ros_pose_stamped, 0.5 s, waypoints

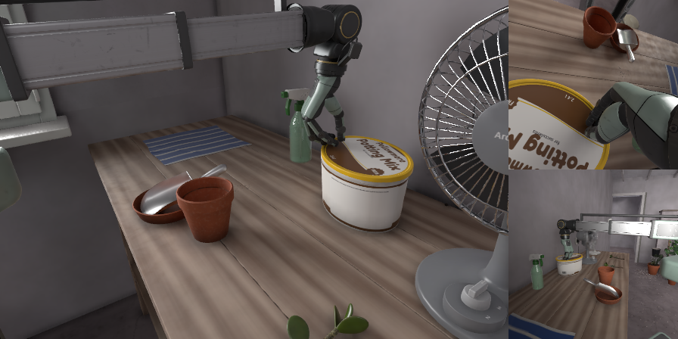R 634 533 143, 48 13 -87, -84 -22 -49, 3, tips 15 39 124, 21 54 125, 4 59 122, -12 52 122. Camera 644 -182 390, -25 88 -41, 97 24 -6
pose: {position: {x: 0.6340, y: 0.5329, z: 0.1430}, orientation: {x: -0.767, y: 0.589, z: -0.155, w: 0.204}}
gripper: {position: 0.0028}
thumb: {thumb_x: 0.0150, thumb_y: 0.0386, thumb_z: 0.1243}
index: {index_x: 0.0212, index_y: 0.0540, index_z: 0.1252}
middle: {middle_x: 0.0041, middle_y: 0.0587, middle_z: 0.1218}
ring: {ring_x: -0.0122, ring_y: 0.0517, ring_z: 0.1219}

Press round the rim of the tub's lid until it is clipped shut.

pose: {position: {x: 0.6486, y: 0.5365, z: 0.1480}, orientation: {x: -0.766, y: 0.589, z: -0.157, w: 0.207}}
gripper: {position: 0.0000}
thumb: {thumb_x: 0.0154, thumb_y: 0.0452, thumb_z: 0.1230}
index: {index_x: 0.0209, index_y: 0.0496, index_z: 0.1248}
middle: {middle_x: 0.0044, middle_y: 0.0616, middle_z: 0.1250}
ring: {ring_x: -0.0122, ring_y: 0.0522, ring_z: 0.1218}
